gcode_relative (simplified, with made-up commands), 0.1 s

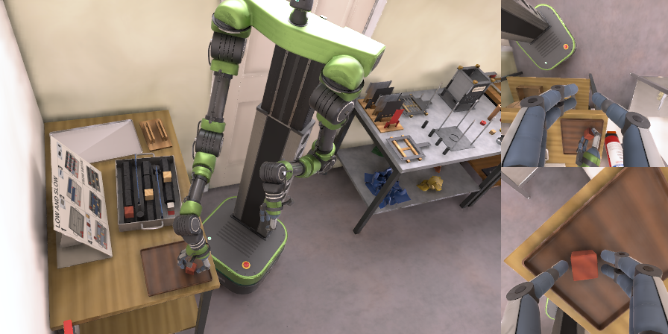R 596 71 32, 20 -6 -98, 31 -94 12, 47, tips 0 -33 145, 12 32 146, -12 32 147. L 340 223 201, 0 0 -100, 64 77 0, 21, tips 0 20 146, 12 -18 146, -12 -19 147. Base. Camera 1166 472 1484, -60 -27 -76, -56 81 16

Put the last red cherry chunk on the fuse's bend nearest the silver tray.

T1 G91 G1 X0.0 Y0.0 Z0.0 A0.0 B0.0 C0.0 S42.2
T1 M100 (thumb) 0.0 4.3 0.0
T1 M100 (index) 0.0 -5.2 0.3
T1 M100 (middle) 0.0 -4.9 0.0
T2 G91 G1 X0.0 Y0.0 Z0.0 A0.0 B0.0 C0.0 S20.5
